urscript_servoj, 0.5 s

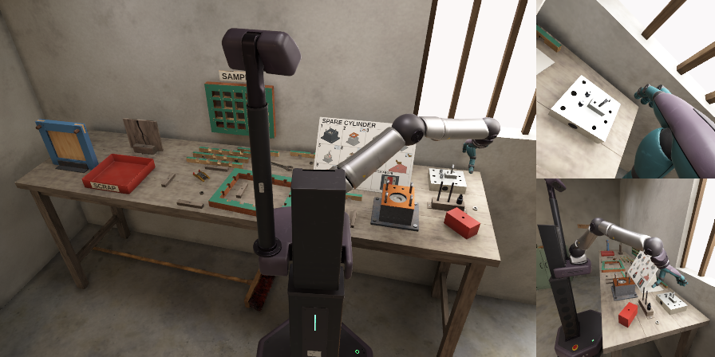R joints 63 60 1 42 31 57 -67, 465 -587 175, -3 -4 -100, 99 -16 -2, 96, tips 15 -33 109, 21 128 109, 4 128 110, -12 129 106, -30 124 85. Torso joints 692. Base. Camera -939 -4 1055, 81 13 -57, 12 -99 -5
servoj([1.1034, 1.0491, 0.0239, 0.7410, 0.5398, 0.9921, -1.1720])
rq_move(0)
set_thumb([0.015, -0.033, 0.109])
set_index([0.021, 0.128, 0.109])
set_middle([0.004, 0.128, 0.110])
set_ring([-0.012, 0.129, 0.106])
set_little([-0.030, 0.124, 0.085])
set_torso([0.692])
set_base([0.000, 0.000, 0.0000])

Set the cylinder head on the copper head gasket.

servoj([0.9910, 1.2710, 0.0331, 0.4989, 0.5329, 0.9817, -1.0623])
set_thumb([0.015, -0.034, 0.108])
set_index([0.021, 0.127, 0.109])
set_middle([0.004, 0.129, 0.110])
set_base([0.000, 0.000, -0.0001])
